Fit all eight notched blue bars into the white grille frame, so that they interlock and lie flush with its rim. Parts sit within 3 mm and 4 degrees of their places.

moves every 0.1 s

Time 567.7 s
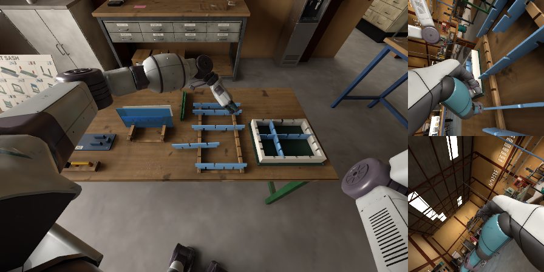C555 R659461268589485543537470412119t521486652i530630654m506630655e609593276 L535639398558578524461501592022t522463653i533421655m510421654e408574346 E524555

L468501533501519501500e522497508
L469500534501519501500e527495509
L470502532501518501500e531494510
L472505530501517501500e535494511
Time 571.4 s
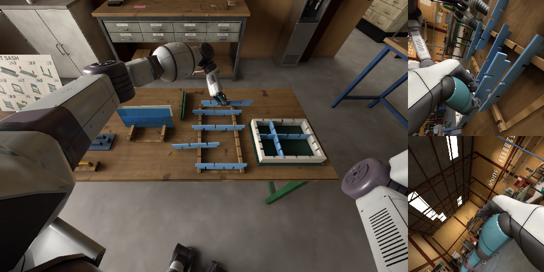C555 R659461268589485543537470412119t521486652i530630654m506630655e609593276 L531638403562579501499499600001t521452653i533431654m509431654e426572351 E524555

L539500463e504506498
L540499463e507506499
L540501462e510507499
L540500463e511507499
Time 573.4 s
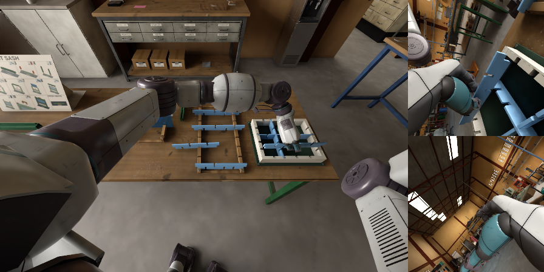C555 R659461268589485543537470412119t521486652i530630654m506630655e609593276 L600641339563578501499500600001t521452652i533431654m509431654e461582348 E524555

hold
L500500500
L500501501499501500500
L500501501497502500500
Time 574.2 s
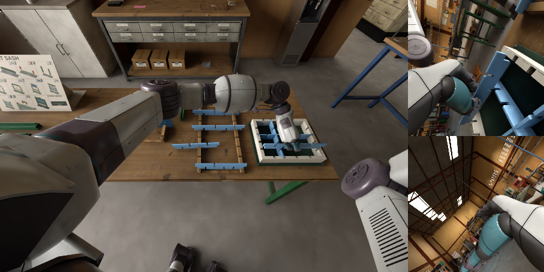C555 R659461268589485543537470412119t521486652i530630654m506630655e609593276 L600642339563578494503505600001t521452652i533431654m509431654e463584346 E524555

L499505500
L499506500
L500506500
L500506500
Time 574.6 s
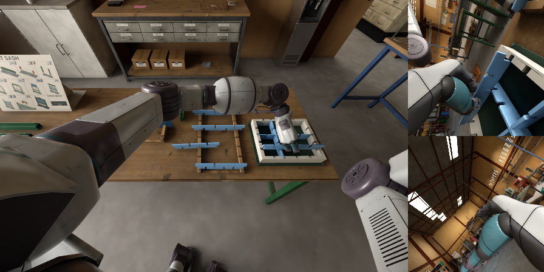C555 R659461268589485543537470412119t521486652i530630654m506630655e609593276 L600645339563578494503505600001t521452652i533431654m509431654e463585346 E524555

L500506500
L500505500e502500500
L500505500e502499500
L500505500e501501500
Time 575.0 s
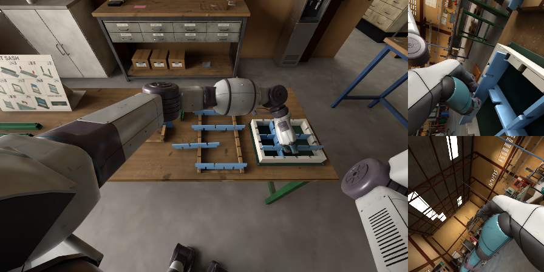C555 R659461268589485543537470412119t521486652i530630654m506630655e609594276 L600648340563578494503505600001t521452652i533431654m509431654e464586346 E524555

L500506500e501503499
L500506500e501503499
L500505500
L499506499
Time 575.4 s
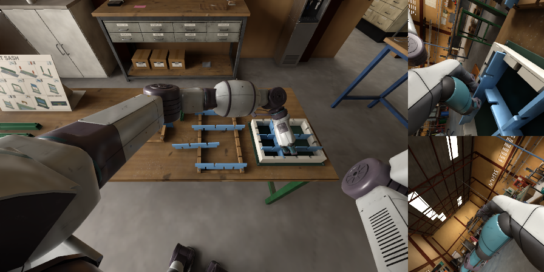C555 R659461268589485543537470412119t521486652i530630654m506630655e609593276 L600650339563578494503505600001t521452652i533431654m509431654e464587345 E524555

L499506500
L500505500t501486496m499508497
L500505500
L500505500
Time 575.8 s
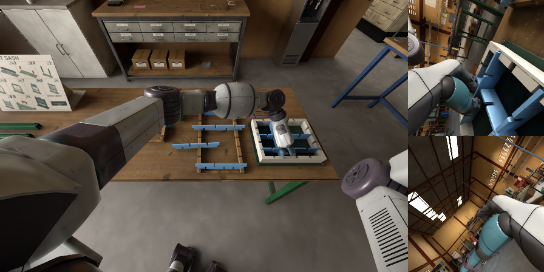C555 R659461268589485543537470412119t521486652i530630654m506630655e609593276 L600653339563578494503505600001t521452653i533431654m509431654e464588344 E524555

L500505500
hold
hold
hold
Lt500492498i500504499m500504498
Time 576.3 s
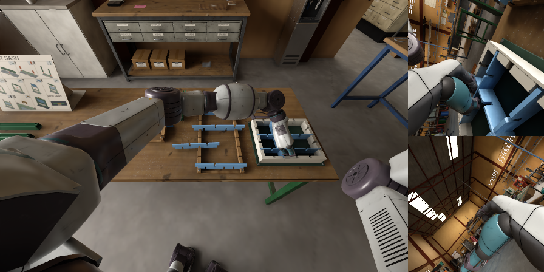C555 R659461268589485543537470412119t521486652i530630654m506630655e609593276 L600653339563578494503505600001t521452653i533431654m509431654e465589344 E524555

L500499500t501500500i500501500m500501500
Lt500501500i500499500m500499500
L500496500
L500488500t499500500i500499500m500499500
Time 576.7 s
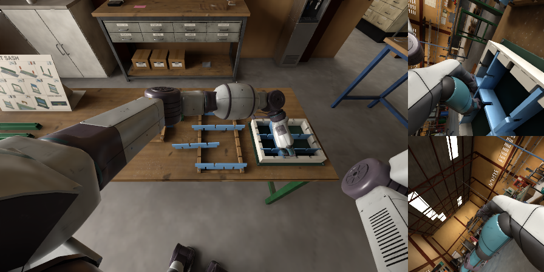C555 R659461268589485543537470412119t521486652i530630654m506630655e609593276 L600653339563578494503505600005t521455654i533430654m509430655e465589344 E524555

L498479500t500500499i500498500m500499500e495488507
L490472501500500501500t500505500i500495500m500495500e488482511
L478469502500500503500t500508500i500491500m500492500
L462477502501500506500t500508500i500493500m500492500
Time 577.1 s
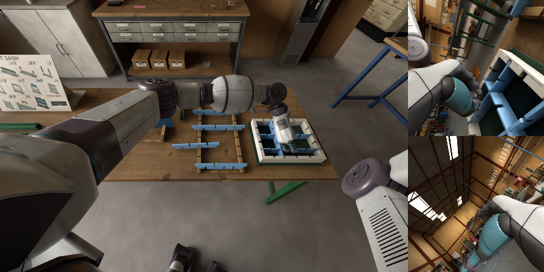C555 R659461268589485543537470412119t521486652i530630654m506630655e609593276 L596643340561579495502504600013t521459653i533425654m509425655e459583348 E524555

L451486503501500508500e461483510
L445495503500500509500e458485508
L444497504500500509500e458485506
L444501503500500509500e459487504
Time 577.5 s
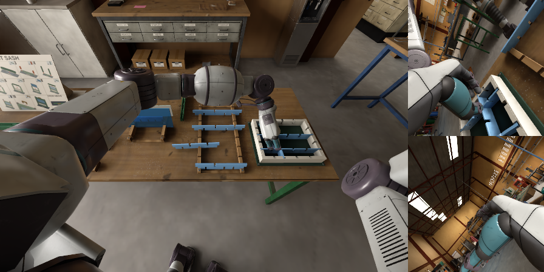C555 R659461268589485543537470412119t521486652i530630654m506630655e609594276 L574639341552585497501503600022t521463653i533421654m509420655e442576351 E524555

L444500504500500509500e460486502
L444500503500500509500e461487501
L444499504500500509500e461486499
L444500504500500510500e463487498
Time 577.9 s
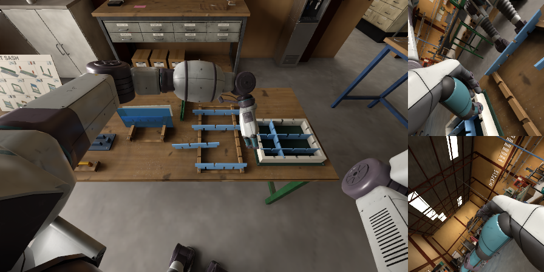C555 R659461268589485543537470412119t521486652i530630654m506630655e609593276 L551639342542591498501502600022t521463653i533421654m509420655e425571352 E524555

L444500504500500510500e463486496
L444501503500500510500e464487495
L444500504501500509500e464486493
L444500503501500509500e465487492
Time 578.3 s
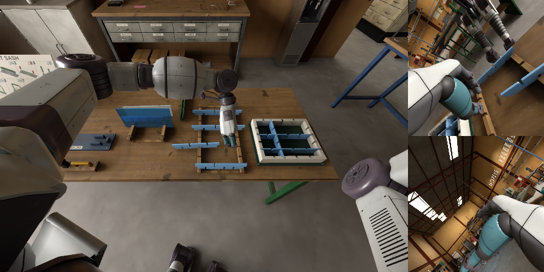C555 R659461268589485543537470412119t521486652i530630654m506630655e609593276 L528639344530595499500501600022t521463653i533421654m509420655e409565349 E524555

L444500503500500509500e466487491
L444501503500500510500e467488490
L444501504500500510500e468488489
L447503504500500509500e470490488
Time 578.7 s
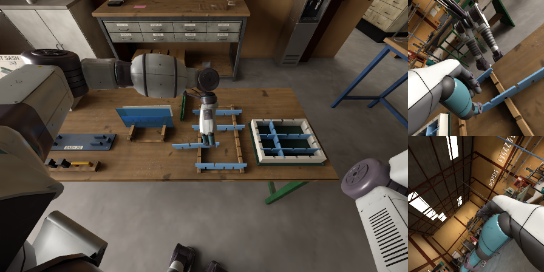C555 R659461268589485543537470412119t521486652i530630654m506630655e609594276 L507640345520598501500500600022t521463653i533421654m509420655e395560345 E524555

L451507503500500508500e474493489
L463512502500500507500
L476515502500500505500
L490510502
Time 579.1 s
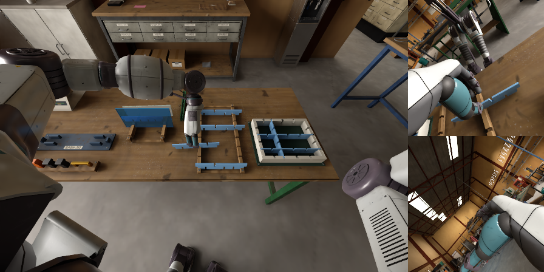C555 R659461267589485543537470412119t521486652i530630654m506630655e609593276 L489643346510599501499499600022t521463653i533421654m509420655e387558341 E524555

hold
hold
L500500500
L500501500t501499500i500501500m500502500
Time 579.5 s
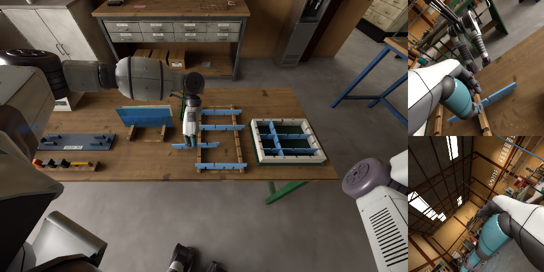C555 R659461267589485543537470412119t521486652i530630654m506630655e609593276 L487644346509600501499499600022t521463653i533421654m509420655e386558341 E524555

L500505500t501495500i500504500m500506500
L500510499
L500514500t500496500i500505500m500506500
L500515500t500497500i500505500m500506500
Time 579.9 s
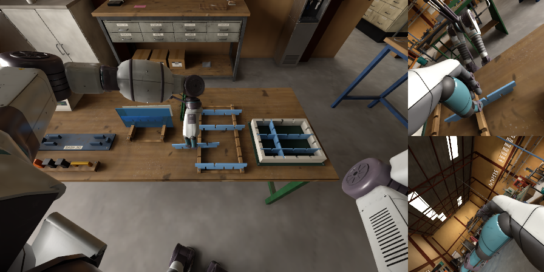C555 R659461267589485543537470412119t521486652i530630654m506630655e609593276 L487648346509600501499499600012t522459653i533425655m509426655e387560341 E524555

L500512500t500497500i500505500m500506500
L500507499t500496500i500505500m500506499
L500502500t500496500i500505500m500505499
Lt499501500i500505500m499501500
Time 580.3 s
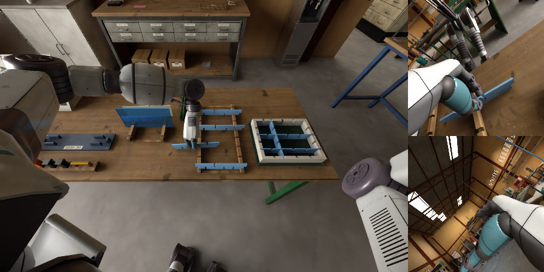C555 R659461267589485543537470412119t521486652i530630654m506630655e609593276 L487651346509600501499499600004t522456653i533431655m510432655e387562341 E524555

Lt500498499i500501499m499502499
Lt501491497i499503498m499504498
Lt502484495i499504498m499507497
Lt502483495i499506498m499508496
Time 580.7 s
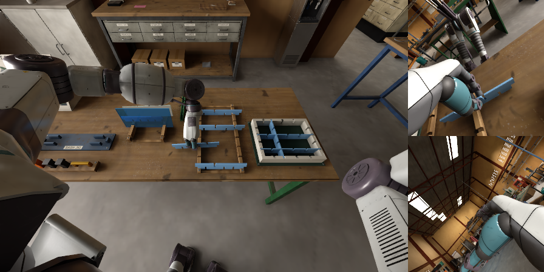C555 R659461267589485543537470412119t521486652i530630654m506630655e609593276 L487651346509600501499499600002t522455653i533433654m509433655e387562341 E524555

hold
L500498500t501485495
L500490500i498507497
L501480500e497489501
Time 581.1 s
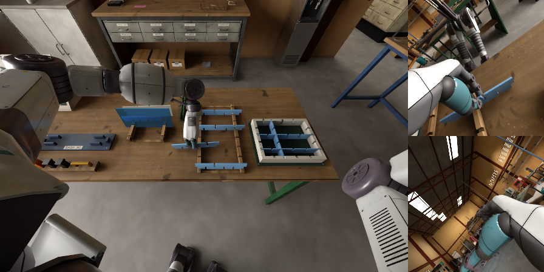C555 R659461267589485543537470412119t521486652i530630654m506630655e609593276 L487650346509600501499499600001t522454653i534432654m509433655e387561340 E524555

L504470501500499500500e498485502
L509465501500497501500e500486503
L526470502500491501500e511493507
L544481502500485501500e522499512
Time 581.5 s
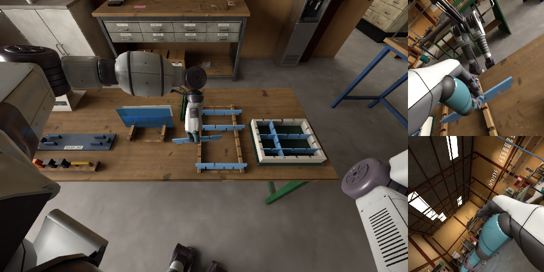C555 R659461268589485543537470412119t521486652i530630654m506630655e609594276 L492638347508600502494499600001t522454653i533432654m509433655e388557342 E524555

L555490504499482501500e530503515
L557496503499481500500e532506514
L557499504500480500500e533507512
L557500503500480500500e533506511
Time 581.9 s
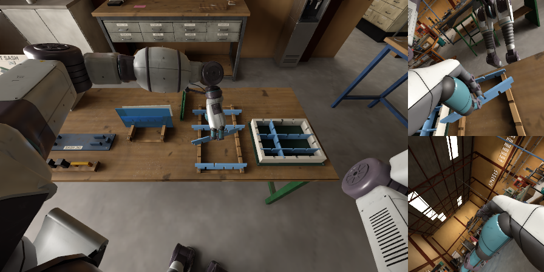C555 R659461268589485543537470412119t521486652i530630654m506630655e609593276 L514635348506600502468500595001t522454653i533432654m508433655e401558348 E524555

L557500503500481500500e534506511
L557501503500481500500e534505510
L558501503501480500500e535504509
L558500504501480499500e535504507
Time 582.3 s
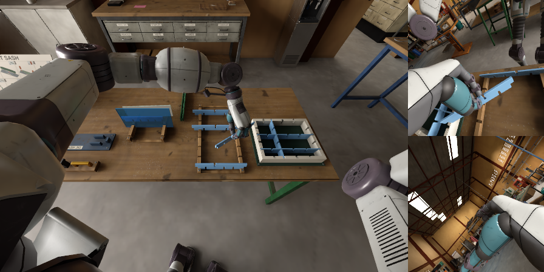C555 R659461267589485543537470412119t521486652i530630654m506630655e609593276 L538635349503600503443500582001t522454653i533432654m508433655e417560353 E524555

L558500502500481499500e537503507
L558500503500481499500e538500506
L558500503500480500500e540499505
L558500504501480499500e540498504
